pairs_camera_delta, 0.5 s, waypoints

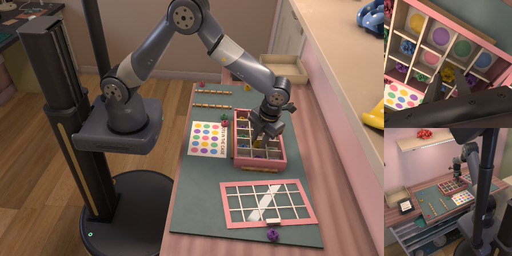R 235 46 968, -8 69 72, 62 60 -51, 28. Base. Camera 734, 0 -75 -66

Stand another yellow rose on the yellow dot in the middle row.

position x=+2 y=+9 z=+3 rotation rx=-1.9 ry=+1.2 rz=-1.4 grip=-2 | base forward=+0 left=+0 turn_left=+0.0
